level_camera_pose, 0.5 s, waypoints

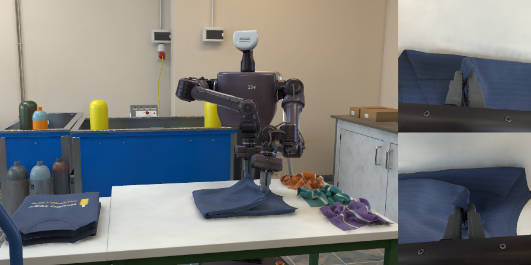R 209 454 1722, -1 99 -14, 98 4 17, 8. L 247 455 1522, -11 91 -40, -97 -19 -17, 6. Base. Camera 1349, 0 16 99, 100 0 0
R552614681499599486598504517008 L562614630489591460403481483006 B500500500

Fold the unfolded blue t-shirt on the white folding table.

R562620682495599485598507517007 L572620632473586457408463484006
